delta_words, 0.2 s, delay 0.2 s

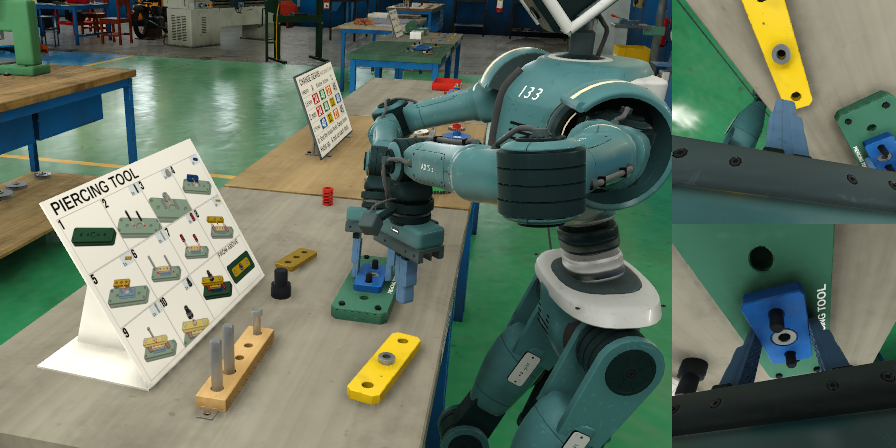R 82 536 1218, -7 94 -33, 97 -1 -23, 52. L 116 459 970, 1 100 0, -52 1 85, 0. Base. Camera 574, 1 34 94, 100 -3 0

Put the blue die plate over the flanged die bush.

R away 1 tipaway 0 open 11 L right 0 B500500500
